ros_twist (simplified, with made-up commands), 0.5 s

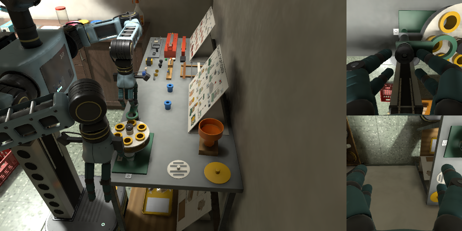R 404 -401 1147, 0 0 -100, 0 100 0, 112, tips 19 -66 131, 19 66 131, -19 66 131, -19 -66 131. L 364 13 1066, 0 0 -100, 0 -100 0, 37, tips 19 26 131, 19 -27 131, -19 -26 131, -19 27 131. Base. Camera 588 -749 1631, -5 77 -64, 100 6 0

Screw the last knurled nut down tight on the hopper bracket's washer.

right_twist: {linear: {x: 0.000, y: 0.000, z: 0.000}, angular: {x: 0.00, y: 0.00, z: 0.00}}
right_gripper: {position: 0.112}
right_thumb: {thumb_x: 0.000, thumb_y: 0.000, thumb_z: 0.000}
right_index: {index_x: 0.000, index_y: 0.000, index_z: 0.000}
right_middle: {middle_x: 0.000, middle_y: 0.000, middle_z: 0.000}
right_ring: {ring_x: 0.000, ring_y: 0.000, ring_z: 0.000}
left_twist: {linear: {x: 0.000, y: 0.000, z: 0.000}, angular: {x: 0.00, y: 0.00, z: 0.00}}
left_gripper: {position: 0.010}
left_thumb: {thumb_x: 0.000, thumb_y: -0.009, thumb_z: 0.000}
left_index: {index_x: 0.000, index_y: 0.014, index_z: -0.002}
left_middle: {middle_x: 0.000, middle_y: 0.015, middle_z: -0.002}
left_ring: {ring_x: 0.000, ring_y: -0.014, ring_z: -0.002}
cmd_vel: {linear: {x: 0.000, y: 0.000}, angular: {z: 0.000}}
